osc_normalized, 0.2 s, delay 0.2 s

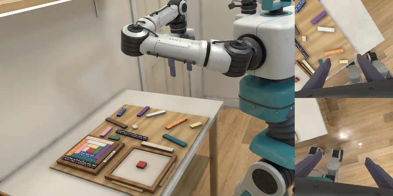R 316 -197 251, 0 0 -100, 0 -100 0, 128. L 378 165 241, 0 0 -100, -6 -100 0, 78. Camera -473 916 669, 75 -50 -43, -59 -80 -11

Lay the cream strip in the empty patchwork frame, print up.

[0.000, 0.000, 0.000, 0.000, 0.000, 0.000, -1.00, 0.097, 0.222, -0.206, 0.006, 0.013, -0.062, 0.51]
